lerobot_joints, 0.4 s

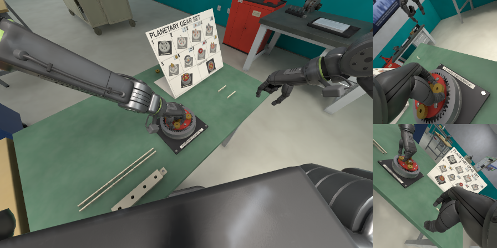R joints 125 106 -102 133 101 -74 -6, 351 -341 182, 1 0 -100, 82 58 1, 25, tips 12 13 105, 12 66 106, 5 36 62, -9 33 55, -18 33 50. L joints 131 12 -138 124 70 -7 50, 380 -39 81, 0 0 -100, -26 97 0, 12, tips 15 -21 105, 13 -54 105, 6 -38 52, -9 -35 47, -18 -35 43. Torso joints 644. Base. Head -13 57. Camera 120 -17 481, 53 -12 -84, -22 -98 0
{"right_j1.pos": 124.6, "right_j2.pos": 105.7, "right_j3.pos": -102.3, "right_j4.pos": 132.7, "right_j5.pos": 101.3, "right_j6.pos": -74.3, "right_j7.pos": -5.5, "right_grip.pos": 31, "right_thumb_x.pos": 12.5, "right_thumb_y.pos": 13.4, "right_thumb_z.pos": 104.6, "right_index_x.pos": 12.4, "right_index_y.pos": 65.8, "right_index_z.pos": 105.7, "right_middle_x.pos": 5.1, "right_middle_y.pos": 36.2, "right_middle_z.pos": 62.1, "right_ring_x.pos": -8.7, "right_ring_y.pos": 33.5, "right_ring_z.pos": 55.3, "right_little_x.pos": -18.1, "right_little_y.pos": 32.9, "right_little_z.pos": 50.2, "left_j1.pos": 131.0, "left_j2.pos": 12.4, "left_j3.pos": -138.2, "left_j4.pos": 123.9, "left_j5.pos": 69.9, "left_j6.pos": -6.9, "left_j7.pos": 50.0, "left_grip.pos": 15, "left_thumb_x.pos": 15.0, "left_thumb_y.pos": -21.4, "left_thumb_z.pos": 104.6, "left_index_x.pos": 12.7, "left_index_y.pos": -53.8, "left_index_z.pos": 105.0, "left_middle_x.pos": 5.7, "left_middle_y.pos": -38.2, "left_middle_z.pos": 52.4, "left_ring_x.pos": -8.7, "left_ring_y.pos": -35.2, "left_ring_z.pos": 47.3, "left_little_x.pos": -18.2, "left_little_y.pos": -35.1, "left_little_z.pos": 42.8, "t1.pos": 644.2, "forward.pos": 0.0, "left.pos": 0.0, "turn_left.pos": 0.0, "pan.pos": -12.5, "tilt.pos": 56.9}

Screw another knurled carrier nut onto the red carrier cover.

{"right_j1.pos": 124.6, "right_j2.pos": 105.6, "right_j3.pos": -102.3, "right_j4.pos": 132.7, "right_j5.pos": 101.3, "right_j6.pos": -74.3, "right_j7.pos": -5.5, "right_grip.pos": 31, "right_thumb_x.pos": 12.6, "right_thumb_y.pos": 13.4, "right_thumb_z.pos": 104.6, "right_index_x.pos": 12.4, "right_index_y.pos": 65.9, "right_index_z.pos": 105.7, "right_middle_x.pos": 4.8, "right_middle_y.pos": 36.8, "right_middle_z.pos": 61.7, "right_ring_x.pos": -8.7, "right_ring_y.pos": 33.5, "right_ring_z.pos": 55.3, "right_little_x.pos": -17.9, "right_little_y.pos": 32.9, "right_little_z.pos": 50.3, "left_j1.pos": 131.2, "left_j2.pos": 12.2, "left_j3.pos": -138.2, "left_j4.pos": 123.8, "left_j5.pos": 70.1, "left_j6.pos": -6.8, "left_j7.pos": 50.0, "left_grip.pos": 18, "left_thumb_x.pos": 15.4, "left_thumb_y.pos": -19.0, "left_thumb_z.pos": 104.7, "left_index_x.pos": 12.7, "left_index_y.pos": -55.8, "left_index_z.pos": 105.0, "left_middle_x.pos": 5.7, "left_middle_y.pos": -38.2, "left_middle_z.pos": 52.3, "left_ring_x.pos": -8.6, "left_ring_y.pos": -35.8, "left_ring_z.pos": 47.8, "left_little_x.pos": -17.9, "left_little_y.pos": -35.1, "left_little_z.pos": 42.6, "t1.pos": 644.4, "forward.pos": 0.0, "left.pos": 0.0, "turn_left.pos": 0.0, "pan.pos": -12.3, "tilt.pos": 56.9}
